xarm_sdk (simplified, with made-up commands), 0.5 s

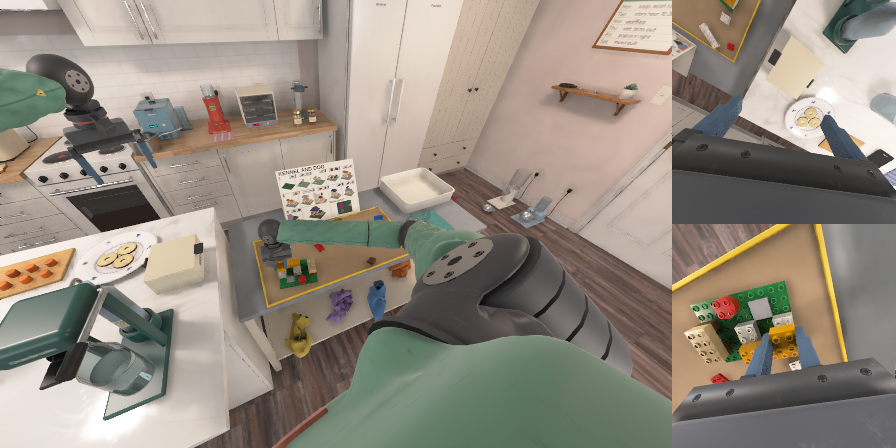R 680 -288 77, 0 0 -100, 51 86 0, 31. L 899 -36 533, 0 0 -100, 0 100 0, 110. Camera 126 -62 846, 52 -51 -69, -70 -71 1
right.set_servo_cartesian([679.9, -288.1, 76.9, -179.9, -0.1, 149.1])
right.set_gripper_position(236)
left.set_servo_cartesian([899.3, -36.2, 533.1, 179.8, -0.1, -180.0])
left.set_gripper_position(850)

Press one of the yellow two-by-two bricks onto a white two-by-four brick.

right.set_servo_cartesian([678.3, -287.3, 60.7, -179.9, -0.1, 149.1])
right.set_gripper_position(161)
left.set_servo_cartesian([899.2, -36.1, 533.2, 179.8, -0.1, -179.9])
